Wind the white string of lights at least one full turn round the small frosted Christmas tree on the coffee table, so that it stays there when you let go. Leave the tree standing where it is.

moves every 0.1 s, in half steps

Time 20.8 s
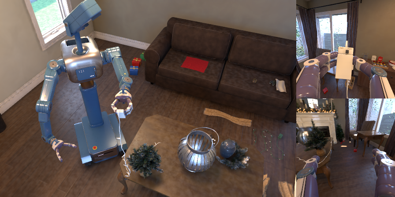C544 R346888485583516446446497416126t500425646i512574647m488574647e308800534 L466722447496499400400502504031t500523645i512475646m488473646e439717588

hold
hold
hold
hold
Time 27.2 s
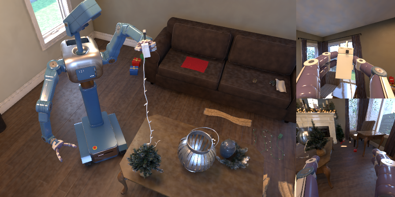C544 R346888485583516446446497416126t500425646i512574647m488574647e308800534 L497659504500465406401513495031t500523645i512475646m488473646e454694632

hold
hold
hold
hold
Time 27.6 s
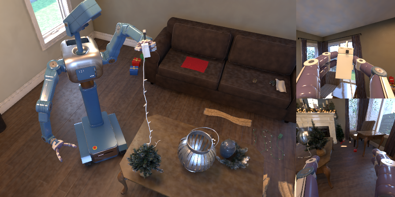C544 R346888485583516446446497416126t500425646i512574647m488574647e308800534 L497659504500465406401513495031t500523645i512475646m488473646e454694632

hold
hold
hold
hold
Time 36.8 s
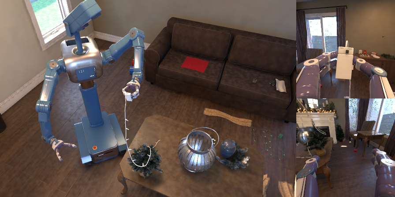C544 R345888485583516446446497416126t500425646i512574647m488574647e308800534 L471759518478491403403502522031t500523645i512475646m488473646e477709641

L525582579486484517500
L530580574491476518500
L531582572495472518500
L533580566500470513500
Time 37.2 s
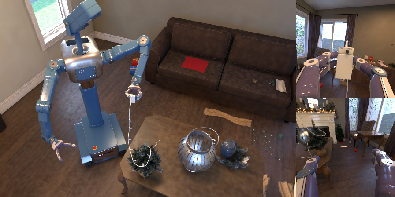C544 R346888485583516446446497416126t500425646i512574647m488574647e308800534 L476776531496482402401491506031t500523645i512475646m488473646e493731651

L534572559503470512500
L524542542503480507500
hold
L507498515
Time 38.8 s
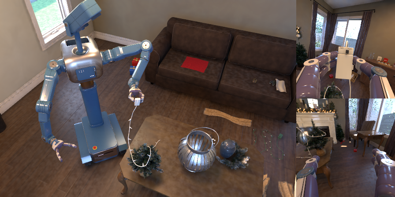C544 R346888485583516446446497416126t500425646i512574647m488574647e308800534 L484792538519490402403485482031t500523645i512475646m488473646e497743654

L545554536525472506500
L544550528529476504500
L544546524530480504500
L541540521532482503500
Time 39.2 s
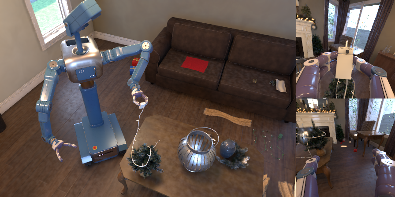C544 R346888485583516446446497416126t500425646i512574647m488574647e308800534 L492804541535510407408488464031t500523645i512475646m488473646e497742652

L541536516534484502500
L541534512535488499500
L541530507535490499500
L539528504537492498500
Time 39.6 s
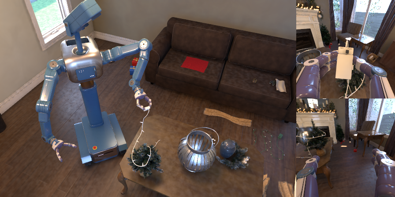C544 R346888485583516446445497416126t500425646i512574647m488574647e308800534 L501813540543533416411499454031t500523645i512475646m488473646e494734646

L538526502538494496500
L535526499535494495500
L533528496535496495500
L533530489536496497500
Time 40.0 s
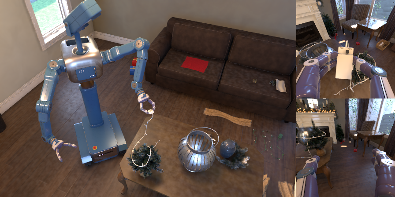C544 R346888485583516446445497416126t500425646i512574647m488574647e308800534 L508821538547552429413514453031t500523645i512475646m488473646e487724633

L533534485536496497500
L530536479536494497500
L530540475534490497500
L533548471529488500500
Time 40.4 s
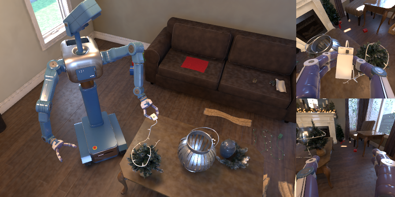C544 R345888485582516446445497416126t500425646i512574647m488574647e308800534 L515831532551568447416528454031t500523645i512475646m488473646e476721613

L536554472525484502500
L536560477521478501500
L534564478517476503500
L533562485511474506500
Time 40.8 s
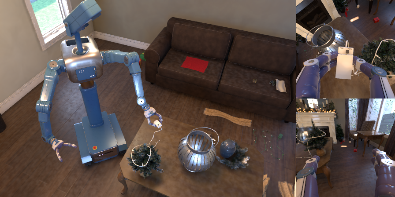C544 R346888485582516446445497416126t500425646i512574647m488574647e308800534 L523845525556576466423533446031t500523645i512475646m488473646e468732595

L533558496506472508500
L531554510503472512500
L528550522500472515500
L524544533498472519500
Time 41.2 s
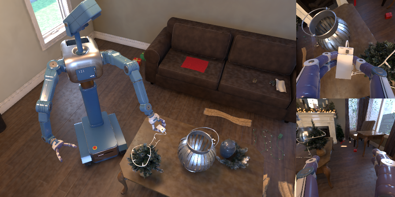C544 R346888485583516446445497416126t500425646i512574647m488574647e308800534 L531857524553582479432526431031t500523645i512475646m488473646e468747588

L521536541496472520500
L516530548495474522500
L514526553493474523500
L511518552492476521500
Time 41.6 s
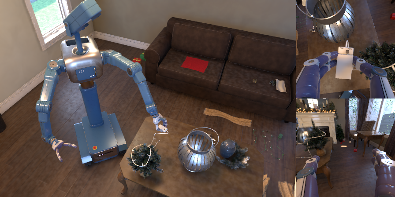C544 R346888485583516446446497416126t500425646i512574647m488574647e308800534 L535865532541590484444512418031t500523645i512475646m488473646e474753591

L509514549494480520500
L508512545495482518500
L503506536497486512500
L501500526498492505500
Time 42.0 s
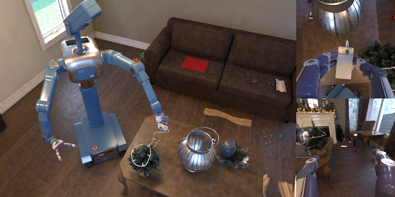C544 R346888485583516446446497416126t500425646i512574647m488574647e308800534 L537868538531594485452502412031t500523645i512475646m488473646e478755595

hold
hold
L498492510502498499500
hold
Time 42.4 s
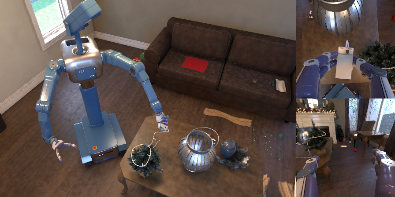C544 R346888485583516446446497416126t500425646i512574647m488574647e308800534 L537868538531594485453501412031t500523645i512475646m488473646e479755596

hold
L497496512
R499500503 L497498512
R499508503e510528508 L497504512e490552483
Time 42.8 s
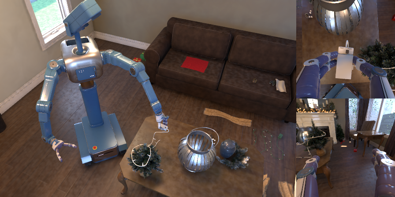C544 R346889485583516446446497416126t500425646i512574647m488574647e308800535 L537869538531594485453501412031t500523645i512475646m488473646e479756595

R498514505e510536507 L498510510e488560484
R498520505e508542507 L498518510e490568483
R499526503e510548507 L498524510e490572483
R499536503e510556507 L497532512e490582483
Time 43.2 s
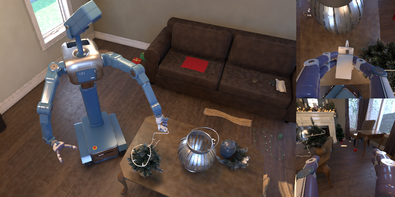C544 R346895485583516446446497416126t500425646i512574647m488574647e308805534 L537875538531594485453501412031t500523645i512475646m488473646e479761595

R497540503e508562507 L499538512e490586483
R497544503e510566511 L498542510e489590481
R498552505e512576516 L496550511e486598480
R500546504e510568513 L498542510e487590482
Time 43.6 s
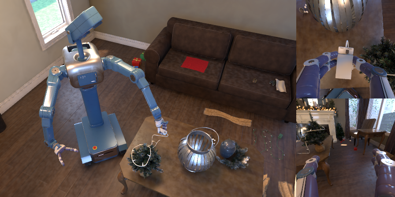C544 R346906485583516446446497416126t500425646i512574647m488574647e309816535 L537886539531594485453502412031t500523645i512475646m488473646e478772595

R500540504e509562509 L498536510e488586484
R499536503e508558507 L498534510e489582485
R497538503e509560509 L496536511e489584485
R497538503e507560510 L498536510e489584485
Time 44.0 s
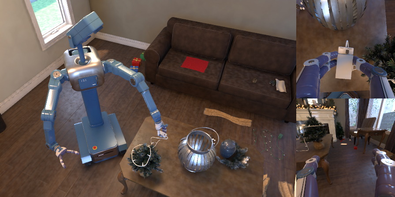C544 R345915485583516446446497416126t500425646i512574647m488574647e309826535 L537895538531594485453502412031t500523645i512475646m488473646e478781595

R498538505e509558509 L498534510e489582485
R500538504e509558509 L498534510e489582485
R499536503e508558507 L498534510e489582485
R499538503e509560509 L498536510e489584485
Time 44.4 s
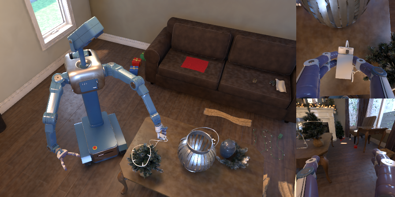C544 R346924485583516446446497416126t500425646i512574647m488574647e309835535 L537904538531594485453502412031t500523645i512475646m488473646e478790595

R499538503e509558509 L498536510e489582485
R498536505e508558507 L496534511e491580486
R498534505e507556506 L496532511e491578486
R499538503e509560509 L498536510e491582486
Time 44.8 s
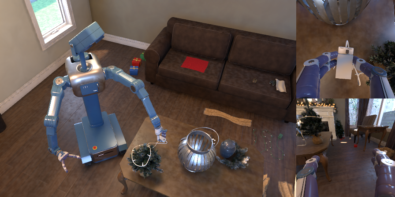C544 R345933485583516446446497416126t500425646i512574647m488574647e309844535 L537913539531594485453502412031t500523645i512475646m488473646e478799595

R499538503e509560509 L498536510e491582485
R500536504e508558507 L497534508e490580487
R500538504e506558508 L497534508e490580487
R497540503e507562510 L497538508499500498500e491582486
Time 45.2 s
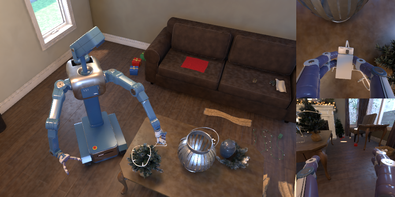C544 R346942485583516446446497416126t500425646i512574647m488574647e309853535 L537922538531594485453502412031t500523645i512475646m488473646e478809595

R497540503e507562510 L498538510e491582486
R499536503e508556507 L498532510e491578486
R500536504e508556507 L497532508e490578487
R500538504e506560508 L497538508e489582485
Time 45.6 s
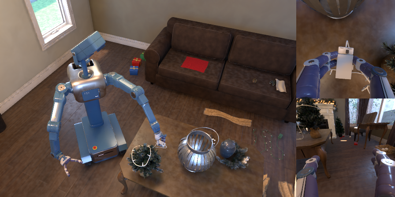C544 R345951485583516446446497416126t500425646i512574647m488574647e309862535 L537931538531594485453501412031t500523645i512475646m488473646e478818595

R499538503e507558510 L497536508e489580485
R499536503e506556508 L498534510e491576486
R499532503e505552506 L497530508e491574486
R499536503e506558508 L497534508e491578486
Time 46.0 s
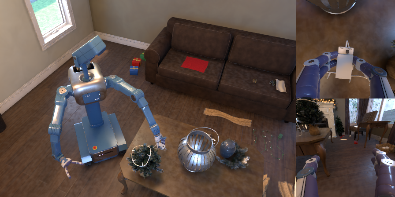C544 R346960485583516446446497416126t500425646i512574647m488574647e309871535 L537940538531594485453501412031t500523645i512475646m488473646e478827595

R499538503e507560510 L497536508e491580486
R500538504e507558510 L497536508e491578486
R500534504e506554508 L497532508e491574486
R499532503e505554506 L497530508e492574488
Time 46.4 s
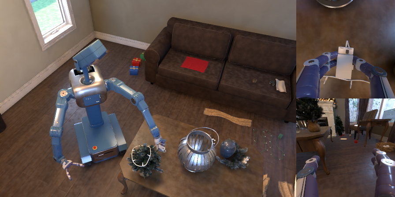C544 R346968485583516446446497416126t500425646i512574647m488574647e309880535 L537949538531594485453501412031t500523645i512475646m488473646e478835594

R499536503e505556506 L497534508e492576488
R499536503e504554505 L497534508e492576488
R499528503e505548502 L497526508e493570490
R499522503e503540503 L497518508e492562488
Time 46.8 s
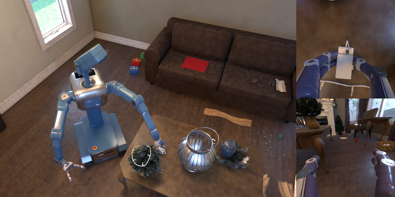C544 R346976485583516446445497416126t500425646i512574647m488574647e309887535 L537956538531594485453501412031t500523645i512475646m488473646e478844595

R497516503e505536506 L497514508
R499508503e506528508 L497508508
hold
hold
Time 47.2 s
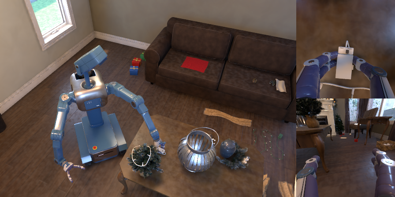C544 R346978485583516446446497416126t500425646i512574647m488574647e309890534 L537958538531594485453501412031t500523645i512475646m488473646e478846595

L498496510
L500498515
L506500522500498500500
L514500531
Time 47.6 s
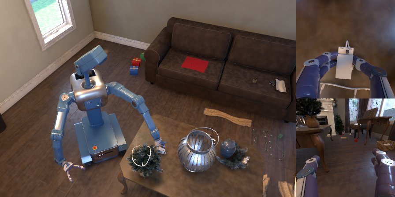C544 R346978485583516446446497416126t500425646i512574647m488574647e309890534 L538959540531594485453501412031t500523645i512475646m488473646e479846596

L518504538
L518506538500500500500
L514506531
L509504524
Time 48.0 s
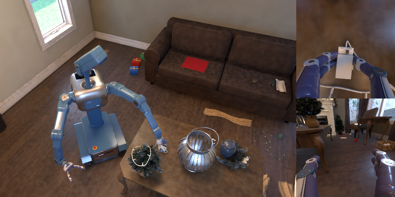C544 R346978485583516446446497416126t500425646i512574647m488574647e309890534 L542961547530594484453501412031t500523645i512475646m488473646e482848599

L504500518
hold
L498496510
L497496508
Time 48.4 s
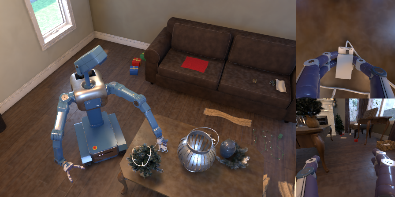C544 R346978485583516446446497416126t500425646i512574647m488574647e309890534 L543962548530594484453501412031t500523645i512475646m488473646e483848600

hold
hold
hold
L498496510
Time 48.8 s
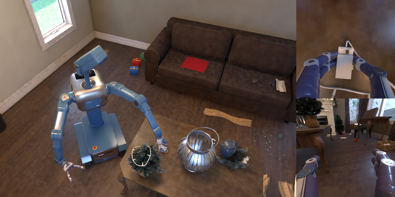C544 R346978485583516446446497416126t500425646i512574647m488574647e309890534 L543962548530594484453501412031t500523645i512475646m488473646e483848600

L500498513
L501500517
L502502519500498500500
L501504517
